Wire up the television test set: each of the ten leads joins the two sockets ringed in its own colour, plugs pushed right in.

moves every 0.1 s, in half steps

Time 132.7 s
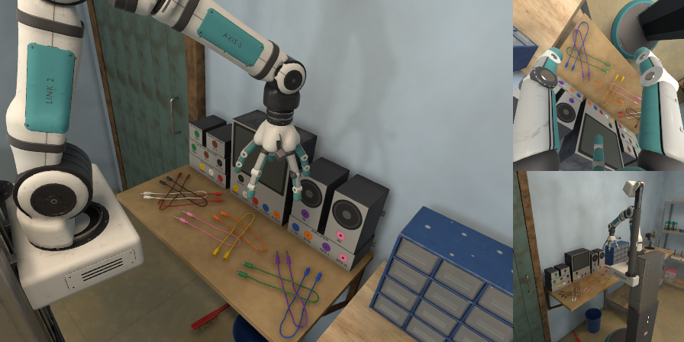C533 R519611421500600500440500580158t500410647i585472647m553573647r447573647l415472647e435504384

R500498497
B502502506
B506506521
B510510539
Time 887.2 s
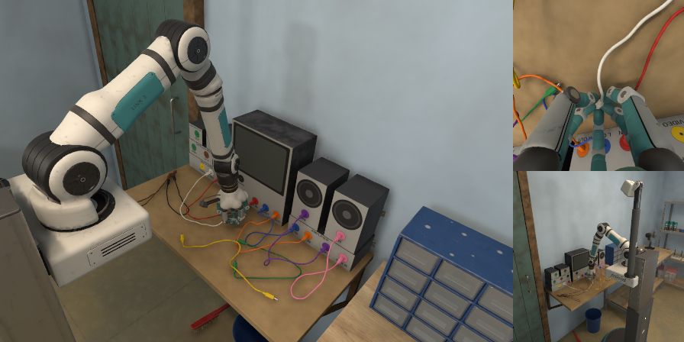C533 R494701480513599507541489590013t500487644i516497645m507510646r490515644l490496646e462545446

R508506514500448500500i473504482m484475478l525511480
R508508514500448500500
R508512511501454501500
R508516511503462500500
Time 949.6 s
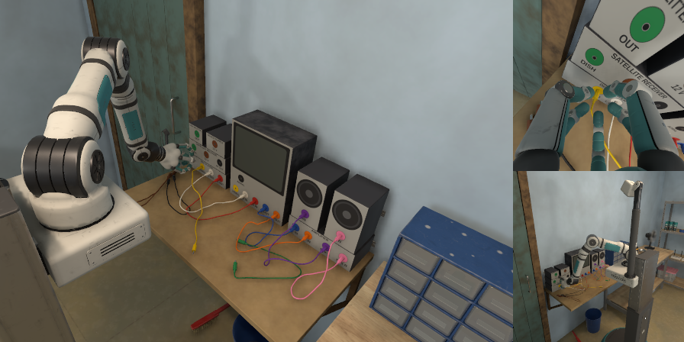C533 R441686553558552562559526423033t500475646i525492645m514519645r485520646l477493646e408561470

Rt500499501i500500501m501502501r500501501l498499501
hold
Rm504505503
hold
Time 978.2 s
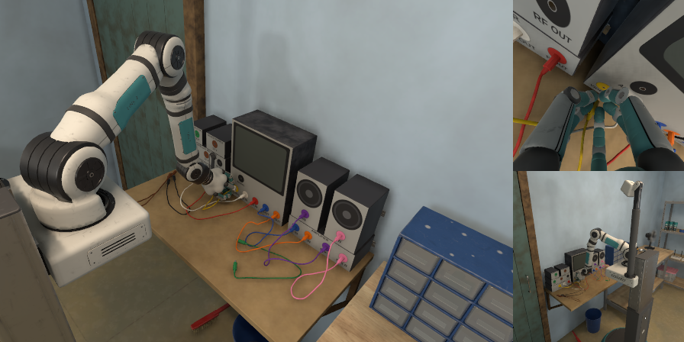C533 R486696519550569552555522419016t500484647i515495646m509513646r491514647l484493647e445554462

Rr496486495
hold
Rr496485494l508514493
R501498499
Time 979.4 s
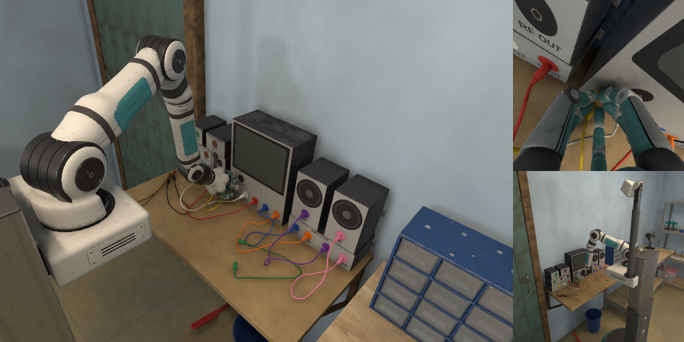C533 R489696521553566554553523419016t500484647i515495646m509513646r491514647l485494647e446557463

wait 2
Rr495483493
hold
Rr495482493l510517492
Ri501499501
Ri502499501l510517491
hold
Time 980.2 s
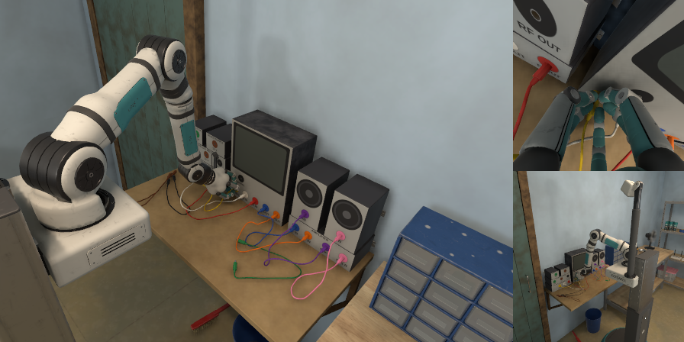C533 R489696522553565554553523419016t500484647i514495646m509513646r491514647l484494647e446557463

Rr494481493
R501496499506500494500l510518491
R500496497512500489500
R499496496513500488500
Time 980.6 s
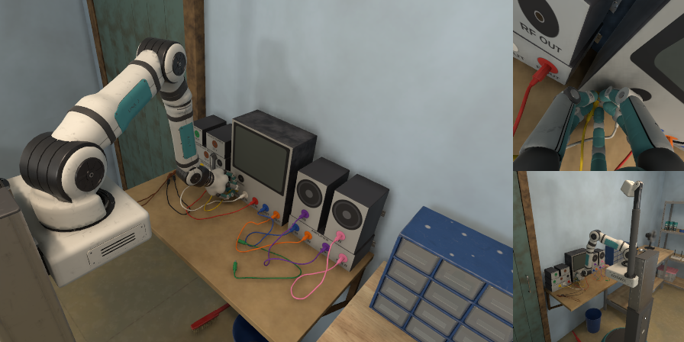C533 R489696522556560557555525420017t500484647i516495647m509513646r490514647l483494647e446558464

R499496496512500489500i500501500r495480492
R500496497510500490500i499500500l512518490
R501498499509500492500r496479491l513518489
R504498501
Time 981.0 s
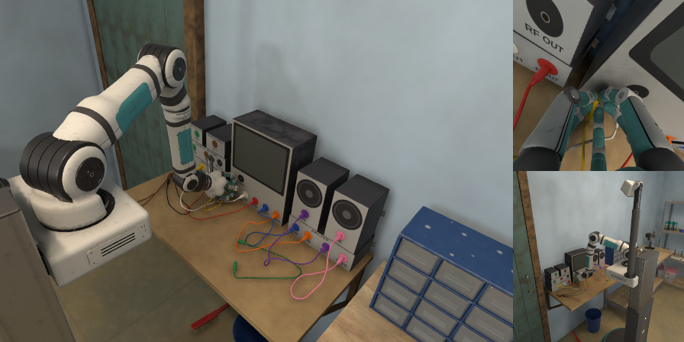C533 R489696521560553561556526422017t500484647i515495647m509513646r490515648l483495648e445562466

R507496504
R508496506r496478490l514518488
R508496506
Ri501500500r497478490l515518488
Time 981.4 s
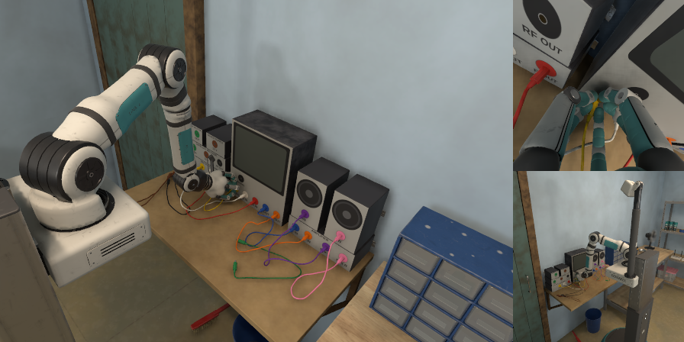C533 R490696522560553561556526422017t500484647i514495646m509513646r490514647l483494647e445563466

R506496503
Ri502500500r497477489l515518487
Rl516518487
hold
Ri502500501l516519487
Rr497476489
Rl517519486
Rt500502500i500500501m499499500r499486494l510511493
R504498501504500496500t500505500i497501501m497496500r500495498l504504498
R501498499507498493500t500498500i503499501m501502500r499498499l502502498
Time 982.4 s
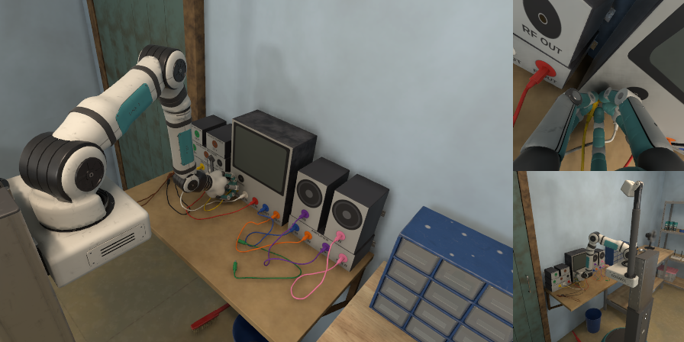C533 R490696522560551562557527422013t500487647i513496647m508511647r491515647l483494647e445563466

R500500497509498492500t500493500i508498500m504505500r497501499l498501498
R500500497510498490500t500488500i511497500m507509500r494504498l493500498
R500498497509498492500t500488500i514495500m507510500r491508498l489499499
R499496496506498494500i515495501r490508499l488499499
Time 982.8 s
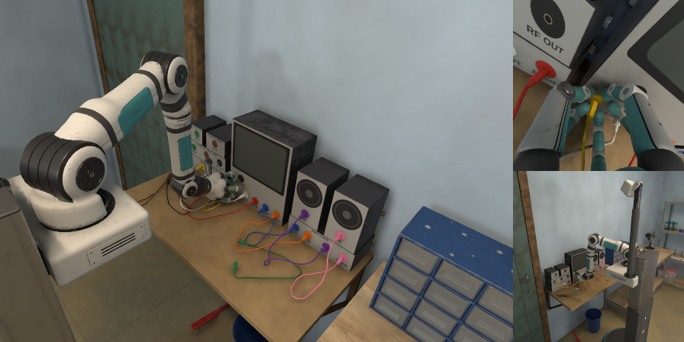C533 R490695522562543565560528425034t500474647i521493644m514520646r485520645l476493645e445567467

R500494497i515495501m503505500r491508500l489499500
R500492497i513496502r498503501l496499501
R499494496503500500500i511496503r502500502l501499502
R497496494i509497504
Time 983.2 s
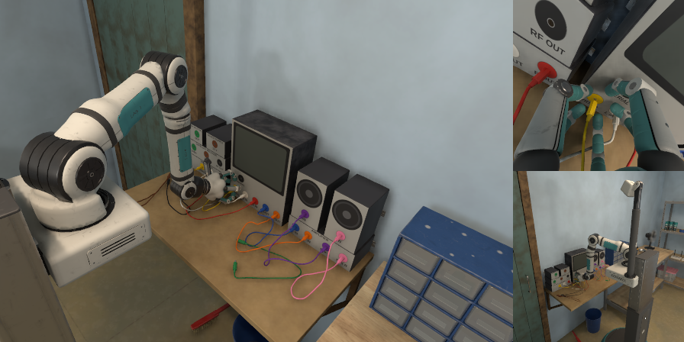C533 R489695521562542566560529426042t500472647i529490645m516523646r481524646l471491646e445567467

R496498493500500500500
R496502493i506498503
R497510494i504499503l501500500
R499516496i501500502
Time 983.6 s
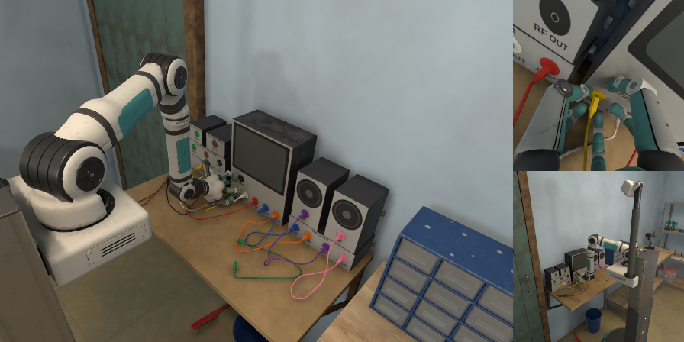C533 R488696520562542566560528426041t500472647i534489648m516523646r483523647l473491647e445568468

R500516497i499500501
R500514500t500502500i498500500m500499501r501498500l502501500
R500510500i493502499m499498500
Rt500503498i492502497m498497498r503496498l505501498
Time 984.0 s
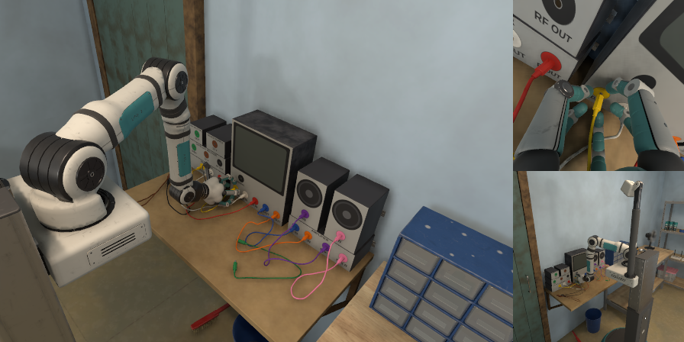C533 R488699521562542566560528426038t500474647i529490648m516522647r484521647l474492647e445572468

Rt500511495i481506492m490487493r509487493l516505493
R500498497t500515493i478507488m487482489r513482489l521507489
Rt500499502i501500502m501501502r499501502l499500502
R501498499t500496504i505498505m504505505r494508505l491497505
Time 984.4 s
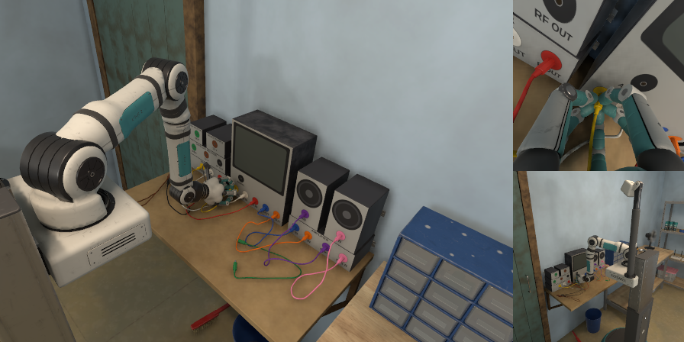C533 R488699521562542566560528425018t500482644i516495643m510513643r491513643l485495643e445572468

Rt500496505i511497506m507509506
Rt500502501i506498502
Rt500504500m502503501
Rt500505500
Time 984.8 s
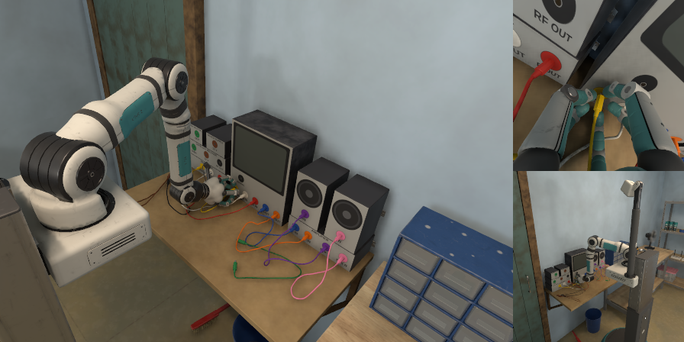C533 R488699521562542566560528426028t500482646i524492646m514519646r486519646l478493646e445572468

Rt500504500
Rt500505500
Rt500505500
Rt500505500
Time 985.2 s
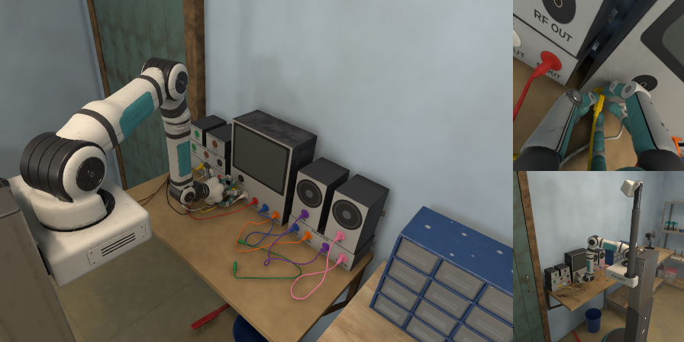C533 R488699521562542566560528426024t500488647i525492647m515520647r486520646l478493646e445572468

Rt500505500
Rt500505500
Rt500508495i488504495m492490495r507490495l512504495
Rt500517488i475508486m484479486r515479486l525508486
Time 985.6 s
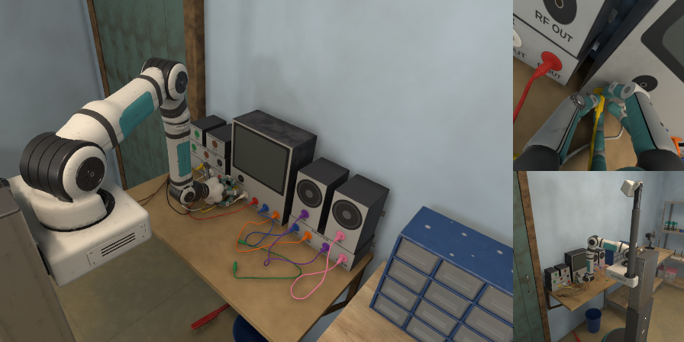C533 R488699521562542566561528426015t500492646i519494644m511515644r489516645l483494644e445572468

Rt500525480i466511476m479471475r520472476l533511475
Rt500523482i476508482m484478480r517475479l524508481
Ri480506485l522507483
Rm484480481
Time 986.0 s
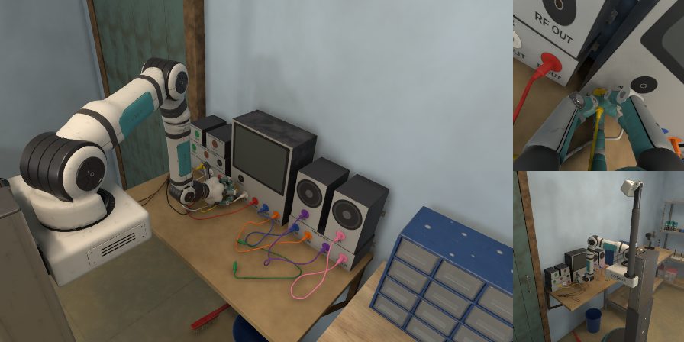C533 R488699521562542567561528426009t500493645i510498640m509510642r491514643l490497641e445572468

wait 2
R504500499
R507500502
R511500506
R514500509
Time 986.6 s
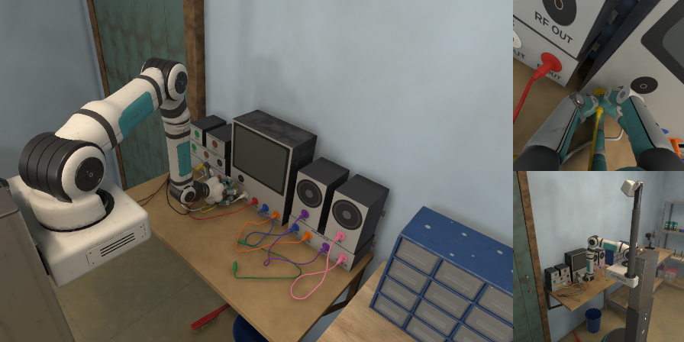C533 R488699521562542567561528426009t500493645i510498640m509511642r491514643l490497641e445572468

R517498512
R521498516
R524500519
R524500519
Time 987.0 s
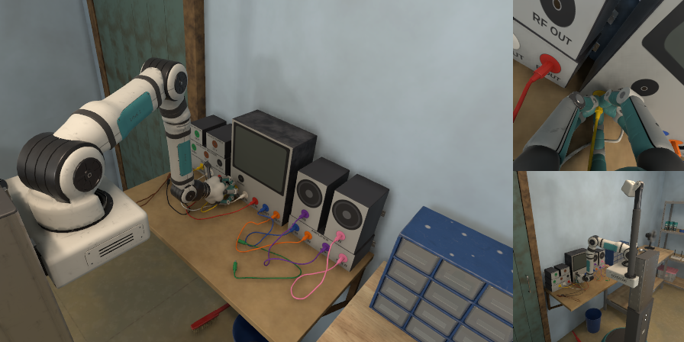C533 R489699522562542566561528426009t500493645i510498640m508511642r490513643l490497641e446572468

R524500516
hold
hold
R517498509
R513498504t500522484i481505486m485480483r517477480
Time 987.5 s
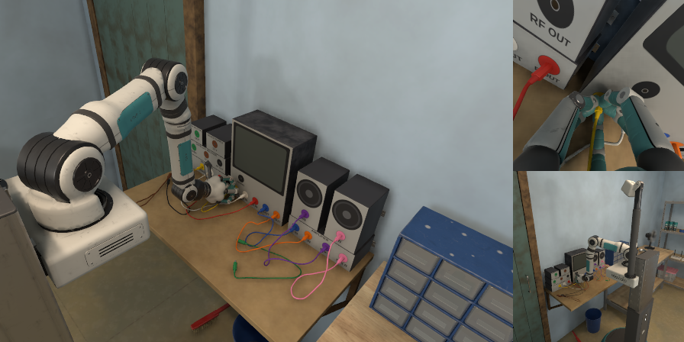C533 R489699523562542566561528426009t500493645i510498640m508511641r490513643l490496641e446572468

R511498503t500513490i489502492m490487490r513484487l514505490
R508498500t500494498i504498502m500501500r503498498l498500500
R507498499t500482501i515494506m507511505r495508503l486496505
R507498499t500480502i516495506m509513505r493510504l484496505
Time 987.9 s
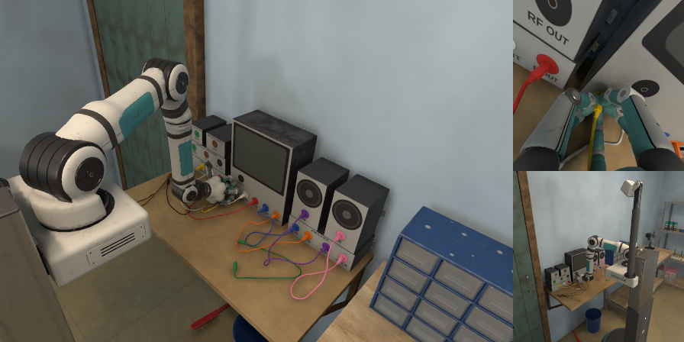C533 R490699523562542566560528425015t500486644i514496642m509512642r489514643l486494643e446572468

R501498496i513496505m509512505r493511504l484496505
R497496497i511497505m504505502r495509503l493498502
R497492497t500496501i511497504r496506501l498500500
R497490497t500500501i511496504
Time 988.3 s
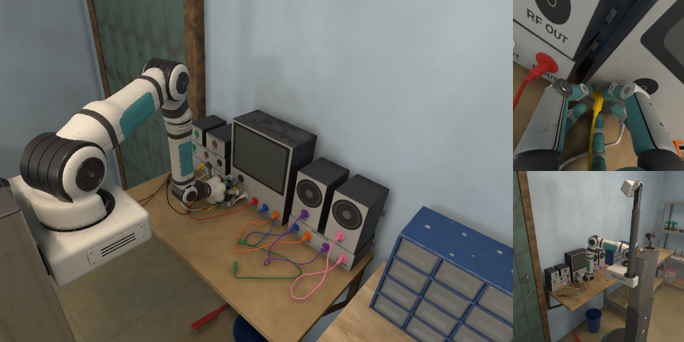C533 R490699522562542566560528425043t500471647i521493645m517523647r483525647l473491647e446572468

R496486496t500501500i511496504
R495480491i510497503r499500500l501500500
R490470487499500501500i509497503r500498500
R485460484497500503500t500502500i501500501m499498500r501498500
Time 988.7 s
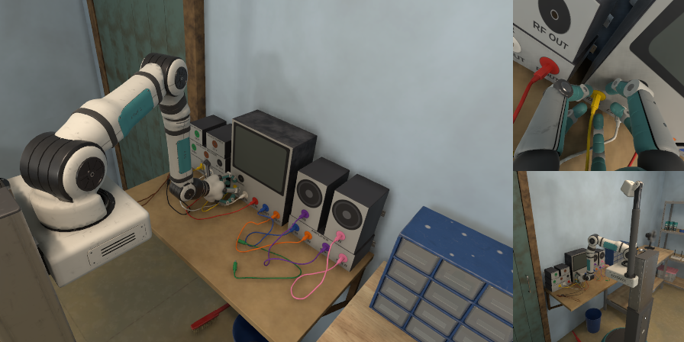C533 R488695521562543566560528425043t500472647i531490648m517523647r481526647l474492646e445567467

R473456481494500506500t500501500i497501499m499499499r502497499
R466456480491500508500t500507498i486504495m494492496r506492496l508503497
R468464484488500511500t500501500i495501499m499499500r502498500l501500501
R475476491488500511500t500502499i496501498m498498499r502498499l502501499
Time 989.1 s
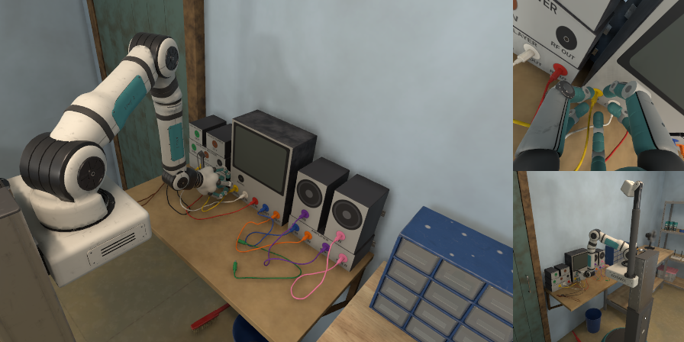C533 R481687517559550563559527424032t500476646i523492646m513518645r485520645l478493645e440554464

R487488496493500507500t500497501i502500501m502503502r500501501l498499501
R496496496
Ri501500501r500500501
hold
